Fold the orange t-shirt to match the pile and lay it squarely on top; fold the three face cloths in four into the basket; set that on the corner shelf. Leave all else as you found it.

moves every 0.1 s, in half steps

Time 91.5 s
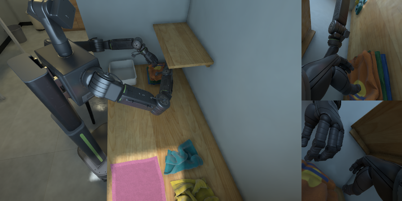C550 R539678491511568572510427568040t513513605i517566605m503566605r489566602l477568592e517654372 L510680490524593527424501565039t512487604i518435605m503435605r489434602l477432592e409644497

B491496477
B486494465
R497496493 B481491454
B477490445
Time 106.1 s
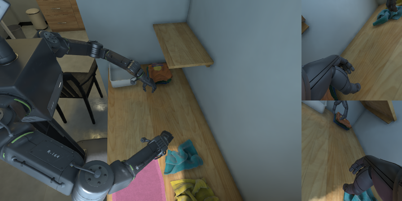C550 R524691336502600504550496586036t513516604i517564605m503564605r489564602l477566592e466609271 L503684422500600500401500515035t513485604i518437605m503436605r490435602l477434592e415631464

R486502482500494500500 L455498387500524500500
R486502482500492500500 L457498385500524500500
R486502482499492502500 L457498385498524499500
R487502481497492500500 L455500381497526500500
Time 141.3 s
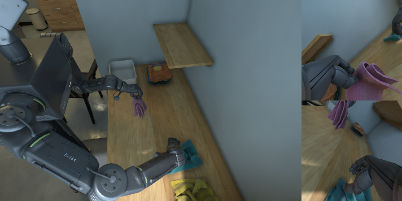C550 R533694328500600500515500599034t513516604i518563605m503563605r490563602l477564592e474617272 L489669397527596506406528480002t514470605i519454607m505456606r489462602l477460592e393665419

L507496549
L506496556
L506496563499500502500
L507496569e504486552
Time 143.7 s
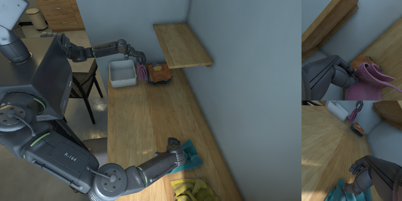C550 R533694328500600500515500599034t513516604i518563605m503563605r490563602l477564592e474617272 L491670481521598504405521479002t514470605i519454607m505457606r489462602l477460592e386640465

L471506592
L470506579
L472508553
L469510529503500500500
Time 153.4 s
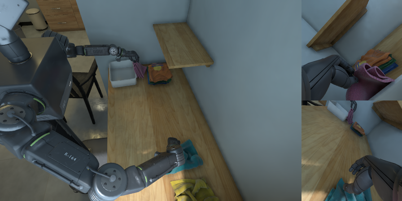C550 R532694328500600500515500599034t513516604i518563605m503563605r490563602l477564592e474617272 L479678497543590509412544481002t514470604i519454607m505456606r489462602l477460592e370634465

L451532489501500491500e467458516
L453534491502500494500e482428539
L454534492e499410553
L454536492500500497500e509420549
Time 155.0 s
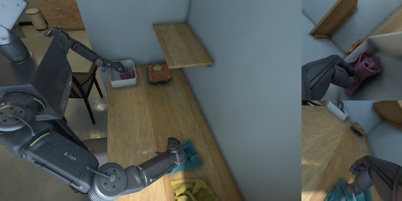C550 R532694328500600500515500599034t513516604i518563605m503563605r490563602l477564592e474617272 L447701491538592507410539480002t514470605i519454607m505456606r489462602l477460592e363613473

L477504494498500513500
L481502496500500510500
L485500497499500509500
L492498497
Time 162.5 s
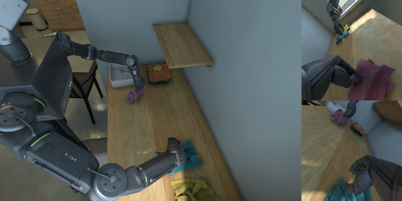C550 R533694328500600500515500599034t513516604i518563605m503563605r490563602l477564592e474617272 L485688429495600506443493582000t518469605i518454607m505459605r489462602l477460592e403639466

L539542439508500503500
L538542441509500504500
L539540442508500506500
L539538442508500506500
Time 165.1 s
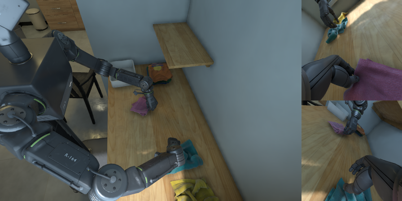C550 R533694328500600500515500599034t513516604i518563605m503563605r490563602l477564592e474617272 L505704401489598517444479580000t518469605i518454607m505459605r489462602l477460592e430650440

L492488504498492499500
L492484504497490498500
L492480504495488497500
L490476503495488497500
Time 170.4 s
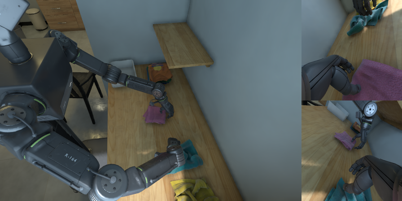C550 R533694328500600500515500599034t513516604i518563605m503563605r490563602l477564592e474617272 L532704389488599508415486551040t512487604i518434606m504434605r489434602l476432591e448645420

L522498494494494491500
L525498493496494492500
L526494494496496492500
L527492493496496492500
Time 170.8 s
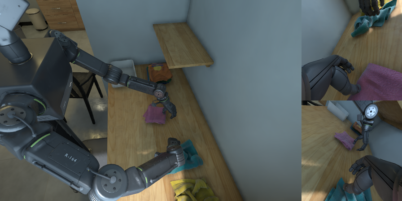C550 R533694328500600500515500599034t513516604i518563605m503563605r490563602l477564592e474617272 L536704388492600504413491549040t512487604i518434606m504434605r489434602l476432591e450644418

L523486495496494492500
L516482499496494492500
L507474500496494492500
L502464501497494493500
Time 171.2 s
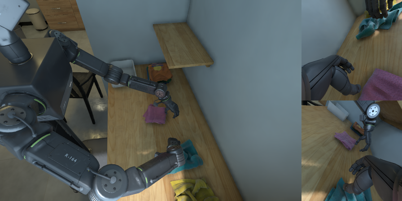C550 R533694328500600500515500599034t513516604i518563605m503563605r490563602l477564592e474617272 L540700387496600502411496546040t512487604i518434606m504434605r489434602l476432591e451643417

L497458500497494493500
L496454502499494494500
L496458502498496496500
L496466502500496497500
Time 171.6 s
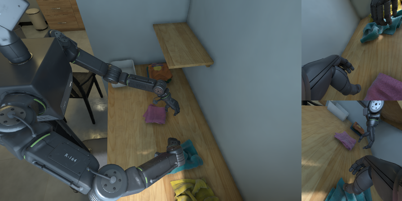C550 R533694328500600500515500599034t513516604i518563605m503563605r490563602l477564592e474617272 L540693387499600501410499543040t512487604i518434606m504434605r489434602l476432591e449644420

L496476502498498499500
L497486500
hold
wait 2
L494498501500498500500t500503500i500497500m500497500r500497500l501498500
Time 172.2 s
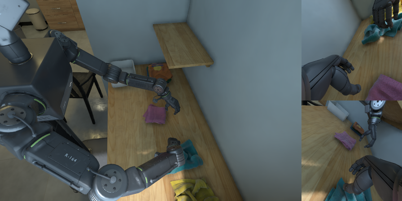C550 R533694328500600500515500599034t513516604i518563605m503563605r490563602l477564592e474617272 L540691387500600500410500543040t512487604i518434606m504434605r489434602l476432591e448645421

L490498503500494500500t500506500i500494500m500494500r500494500l501496501
L487500505500490500500
L481500506500488500500l500498500
L477502508500486500500l500498500
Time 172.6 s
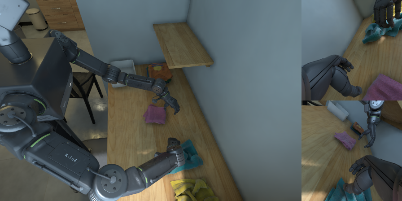C550 R533694328500600500515500599034t513516604i518563605m503563605r490563602l477564592e474617272 L538691387500600500408500538051t512493604i518428606m504429605r489429602l477428592e446646421

L471504509500482500500e476516513
L469504509500480500500e476514517
L469506509500480500500e477512518
L469508509500480500500e478512516
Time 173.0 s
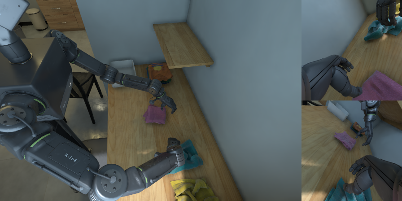C550 R533694328500600500515500599034t513516604i518563605m503563605r490563602l477564592e474617272 L533692389500600500404500528052t512493604i518428606m504428605r489428602l477426592e442649424

L469512509500480500500e478512514
L470512508500480500500e477514508
L470514508500480500500e476516503
L469522509500482500500e473518500
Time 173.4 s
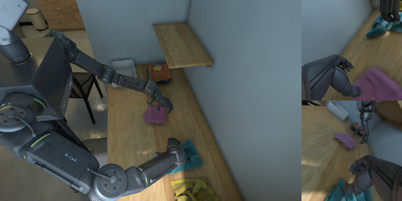C550 R533694328500600500515500599034t513516604i518563605m503563605r490563602l477564592e474617272 L528694390500600500401500516052t512493604i518428606m504428605r489428602l477426592e437652426

L469530509500482500500
L471540509500484500500
L478544506500486500500e482510497
L485544504e491504499
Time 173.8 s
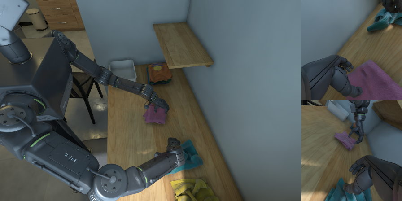C550 R533694328500600500515500599034t513516604i518563605m503563605r490563602l477564592e474617272 L524701392500600500400500506052t512493604i518428606m504428605r489428602l477426592e432655426

L490540503e497500498
L494530501
L497522500
L497512500
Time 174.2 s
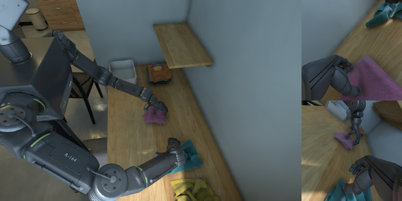C550 R533694328500600500515500599034t513516604i518563605m503563605r490563602l477564592e474617272 L523706392500600500400500504052t512493604i518428606m504428605r489428602l477426592e431655426

hold
hold
Lt501501501
hold
Lt501496501i500502500m500503501r500503500l500501500
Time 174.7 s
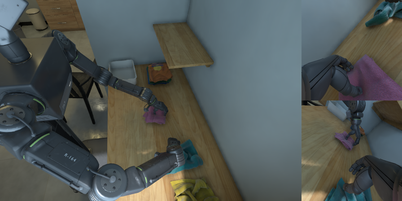C550 R532694328500600500515500599034t513516604i518563605m503563605r490563602l477564592e474617272 L523707392500600500400500504052t512493605i518428606m504428605r489428602l477426592e432655425

Lt501496500i500504500m500505501r500505500l500503500
Lt501497500i500504500m500505500r500505500
Li500505500m500505500r500505500l500503499
Lt501496500i500505500m500505500r500505500l500503500
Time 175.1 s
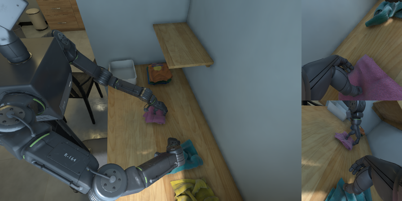C550 R532694328500600500515500599034t513516604i518563605m503563605r490563602l477564592e474617272 L523707392500600500400500504046t512492605i518433606m504434605r489434602l477431592e432655425

Li500505500m500505500r500505500l500504500
Li500505500m500505500r500505500l500505500
Li500506500m500505500r500505500
Lt500495500i500506500m500505500r500505500l500504500
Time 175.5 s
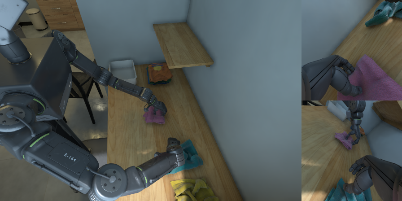C550 R532694328500600500515500599034t513516604i518563605m503563605r490563602l477564592e474617272 L523707392500600500400500504040t512492605i518439606m504440605r489439602l477436592e432655425

Li500506500m500505500r500505500l500504500
Li500506500m500505500r500505500l500504500
Li500507500m500505500r500505500l500504500
Lt501494500i500507500m500505500r500506500l500505500
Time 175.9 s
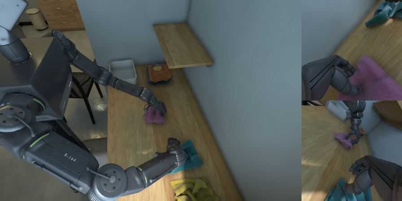C550 R532694328500600500515500599034t513516604i518563605m503563605r490563602l477564592e474617272 L523707392500600500400500504033t512492605i518445606m504446605r489445602l477441592e432655425

Lt501493500i500507499m500505500r500506500
Li500508499m500505500r500506500l500505500
Lt501497500i500507499m500505500r500506500l500505500
Li500507500m500505500r500506500l500505500
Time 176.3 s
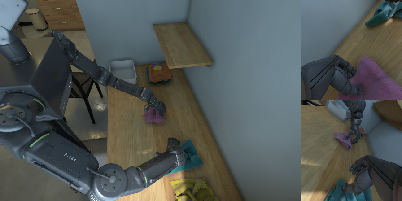C550 R532694328500600500515500599034t513516604i518563605m503563605r490563602l477564592e474617272 L523707392500600500400500504028t512492605i518451606m504451605r489451603l477446592e432655425

Li500507500m500505500r500506499l500505500
Li500508499m500505500r500507499l500505500
Li500509498m500506500r500506499l500505500
Lm500506500r500506500l500505500
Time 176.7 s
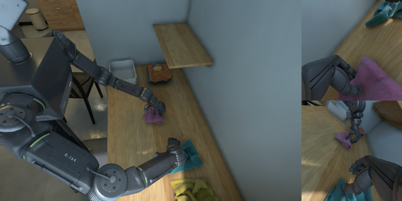C550 R533694328500600500515500599034t513516604i518563605m503563605r490563602l477564592e474617272 L523707392500600500400500504022t512493605i519458605m504457606r489459602l477453592e432655425

Lm500506499l500505500
Lt502479498i498508497m500504498l500506500
Lt503465492i497514493m500507495
Lt505454485i497519489m501510494
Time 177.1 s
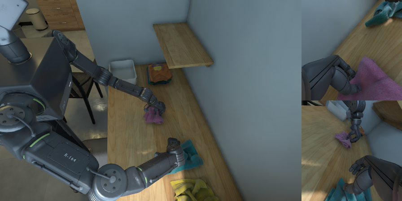C550 R532694328500600500515500599034t513516604i518563605m503563605r490563602l477564592e474617272 L523707392499600500400499504013t511487604i518461604m502461604r489461603l477459592e432655425

Lm502510495
Lt506459484m502511495
hold
Lt506459484
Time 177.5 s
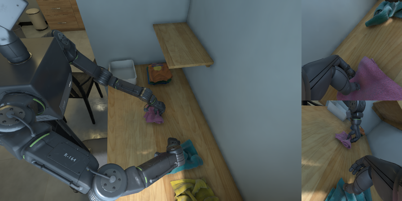C550 R532694328500600500515500599034t513516604i518563605m503563605r490563602l477564592e474617272 L523707392500600500400500504011t511485604i518461604m504461606r489461603l477460592e432655425

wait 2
Lt505459484
L497502500
L497494500
L497484500
L496472502
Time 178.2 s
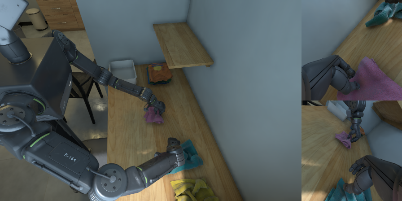C550 R533694328500600500515500599034t513516604i518563605m503563605r490563602l477564592e474617272 L523706392500600500400500504010t511484604i518460605m504460606r489460603l477460592e432655426

L493458503
L489448505
L485444507
L484446508501498498500
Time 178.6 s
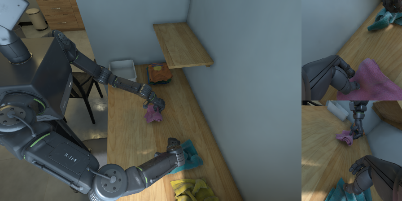C550 R533694328500600500515500599034t513516604i518563605m503563605r490563602l477564592e474617272 L522699392500600500400500504010t511483604i518460605m504460606r489460603l477460592e431655428

L482450512500498497500
L478454516500498497500
L475456521500498497500
L470456528501498496500
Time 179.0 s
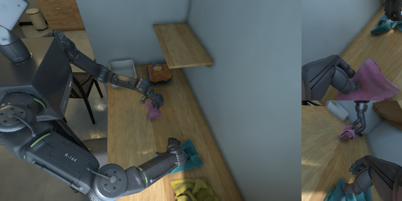C550 R533694328500600500515500599034t513516604i518563605m503563605r490563602l477564592e474617272 L518689395502600500400502503010t511483604i518460605m504460606r489460603l477460592e428655432

L467458533501498496500
L463460538
L459464540500498497500
L457468543500498497500
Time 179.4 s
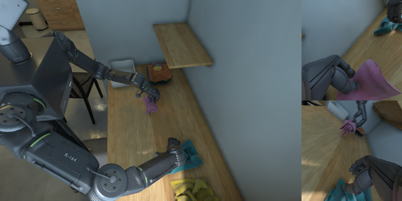C550 R533694328500600500515500599034t513516604i518563605m503563605r490563602l477564592e474617272 L513683400504600500400504502010t511483604i518460605m504460606r489460603l477460592e423655438

L457474543500498497500
L461478541500498497500
L467482536e472490536
L473488527501498498500e478490531
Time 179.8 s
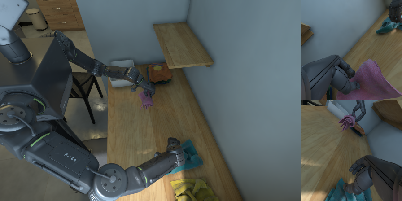C550 R532694328500600500515500599034t513516604i518563605m503563605r490563602l477564592e474617272 L506678409506600500400506501010t511483604i518460605m504460606r489460603l477460592e416654445

L482492519
hold
L495498504500500500500
hold
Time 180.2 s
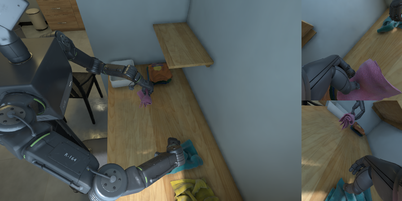C550 R533694328500600500515500599034t513516604i518563605m503563605r490563602l477564592e474617272 L504678411507600500400507500010t511483604i518460605m504460606r489460603l477460592e414653448

hold
hold
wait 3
L497498505
L493496510
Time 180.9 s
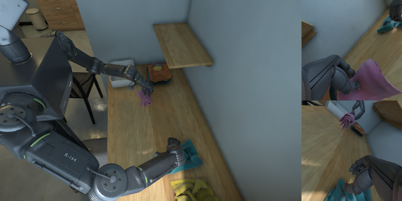C550 R533694328500600500515500599034t513516604i518563605m503563605r490563602l477564592e474617272 L504677411507600500400507500010t511483604i518460605m504460606r489460603l477460592e414653448

L488494516500498500500
L485492521
L481490526499498502500
L479490529499498502500
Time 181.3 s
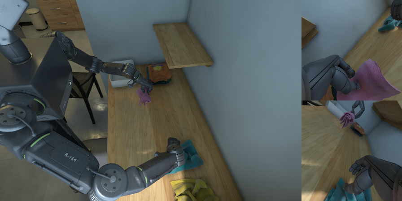C550 R533694328500600500515500599034t513516604i518563605m503563605r490563602l477564592e474617272 L502677414507600500400507500010t511483604i518460605m504460606r489460603l477460592e411651451

L477488533
L474486536500496503500
L470484542
L467484546500496503500
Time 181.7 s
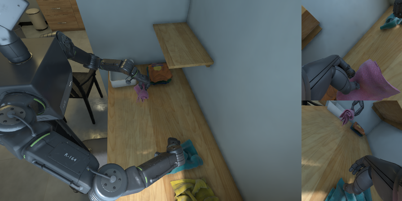C550 R533694328500600500515500599034t513516604i518563605m503563605r490563602l477564592e474617272 L498674421505600500400505498010t511483604i518460605m504460606r489460603l477460592e407649456

L464484550500496503500
L460484552500494503500
L458484556500494503500
L455482559500494503500
